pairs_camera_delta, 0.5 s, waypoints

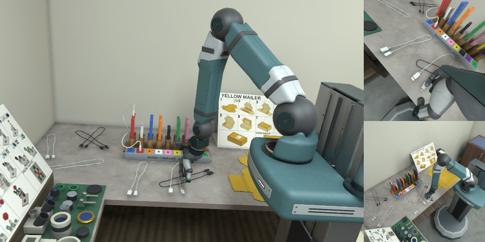R 8 236 1154, -11 99 -10, -27 6 96, 19, tips 17 23 107, 17 70 108, 6 43 74. Base. Camera 707, 10 -93 -37

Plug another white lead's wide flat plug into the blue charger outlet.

position x=-13 y=+9 z=+2 rotation rx=-16.5 ry=+33.5 rz=+3.7 grip=-1 thumb thumb_x=+0 thumb_y=+2 thumb_z=+0 index index_x=-1 index_y=-1 index_z=+0 middle middle_x=+0 middle_y=+0 middle_z=+0 | base forward=+0 left=+0 turn_left=+0.0
